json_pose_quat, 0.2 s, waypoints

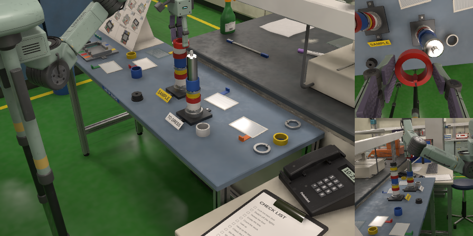R 647 -203 303, 0 0 -100, -13 -99 0, 55. Base. Camera -83 -1357 843, 44 72 -53, 84 -55 -6
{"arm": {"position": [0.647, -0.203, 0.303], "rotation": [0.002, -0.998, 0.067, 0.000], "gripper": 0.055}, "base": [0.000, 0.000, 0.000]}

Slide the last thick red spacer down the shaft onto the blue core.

{"arm": {"position": [0.654, -0.231, 0.303], "rotation": [-0.001, -0.997, 0.075, -0.002], "gripper": 0.053}}
